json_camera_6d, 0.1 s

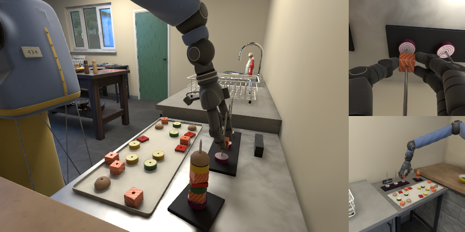R 148 70 556, 29 94 21, 37 -31 87, 27, tips 0 -26 176, 15 24 177, -15 24 178. Camera 340, 1 -94 -34
{"arm": {"position": [0.148, 0.070, 0.556], "rotation": [-0.882, 0.173, 0.438, 0.374, -0.308, 0.875], "gripper": 0.027, "thumb": [0.000, -0.026, 0.176], "index": [0.015, 0.024, 0.177], "middle": [-0.015, 0.024, 0.178]}}

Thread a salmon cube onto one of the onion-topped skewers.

{"arm": {"position": [0.148, 0.093, 0.564], "rotation": [-0.878, 0.186, 0.442, 0.373, -0.314, 0.873], "gripper": 0.013, "thumb": [0.000, -0.021, 0.175], "index": [0.015, 0.021, 0.177], "middle": [-0.015, 0.021, 0.177]}}
